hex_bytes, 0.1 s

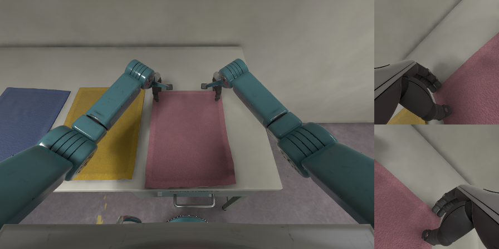R 124 551 514, 0 100 0, 0 0 100, 41, tips 15 19 124, 21 74 125, 4 75 125. L -125 550 509, 0 100 0, 0 0 -100, 41, tips 15 -19 125, 21 -75 126, 4 -74 125. Base. Head 0 57. Camera 1374, 0 84 54, 100 0 0

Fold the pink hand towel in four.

80780482C8008008009298008008008008008008008008008047F9827800800800931800800800800800800800800800800800800800800
